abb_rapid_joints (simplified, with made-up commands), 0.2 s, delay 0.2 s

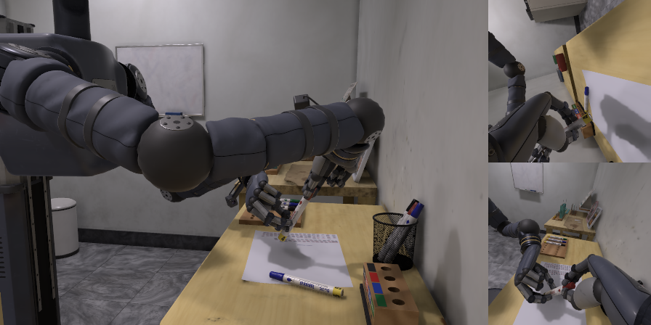R joints 70 29 -65 71 115 -76 -31, 547 -52 162, -42 23 -88, 29 95 11, 3, tips 16 39 124, 24 54 125, 6 60 126, -10 43 56, -22 42 51. L joints 17 20 -34 113 56 -51 -99, 505 -29 89, 80 -38 -46, 42 91 0, 10, tips 15 -31 124, 25 -56 125, 9 -56 125, -10 -43 56, -22 -41 51. Torso joints 625. Base. Camera 473 -866 354, -7 98 -16, 100 7 0
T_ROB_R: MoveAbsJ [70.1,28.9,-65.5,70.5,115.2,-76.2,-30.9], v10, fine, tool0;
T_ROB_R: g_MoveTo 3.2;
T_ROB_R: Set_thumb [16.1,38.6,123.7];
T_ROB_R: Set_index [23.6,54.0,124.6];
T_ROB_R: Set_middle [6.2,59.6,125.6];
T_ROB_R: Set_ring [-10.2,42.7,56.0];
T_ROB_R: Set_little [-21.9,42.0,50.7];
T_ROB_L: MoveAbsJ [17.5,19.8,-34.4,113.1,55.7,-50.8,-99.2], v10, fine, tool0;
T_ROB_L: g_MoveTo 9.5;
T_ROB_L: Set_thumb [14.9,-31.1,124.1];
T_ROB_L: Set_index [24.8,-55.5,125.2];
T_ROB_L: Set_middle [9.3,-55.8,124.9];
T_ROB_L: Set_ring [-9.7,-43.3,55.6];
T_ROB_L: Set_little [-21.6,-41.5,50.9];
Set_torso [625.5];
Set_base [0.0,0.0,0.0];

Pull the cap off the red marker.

T_ROB_R: MoveAbsJ [70.9,28.5,-65.1,69.6,115.4,-76.9,-30.9], v30, fine, tool0;
T_ROB_R: g_MoveTo 0.0;
T_ROB_R: Set_thumb [16.9,61.1,113.9];
T_ROB_R: Set_index [21.8,46.2,121.6];
T_ROB_R: Set_middle [5.7,45.5,118.6];
T_ROB_R: Set_ring [-10.3,43.2,55.9];
T_ROB_R: Set_little [-21.5,42.0,50.5];
T_ROB_L: MoveAbsJ [17.2,19.9,-34.6,113.1,55.7,-50.8,-99.3], v20, fine, tool0;
T_ROB_L: g_MoveTo 0.0;
T_ROB_L: Set_thumb [19.2,-60.4,112.0];
T_ROB_L: Set_index [21.6,-45.6,121.2];
T_ROB_L: Set_middle [4.7,-43.2,118.1];
T_ROB_L: Set_ring [-9.8,-43.5,55.4];
T_ROB_L: Set_little [-21.3,-41.5,50.9];
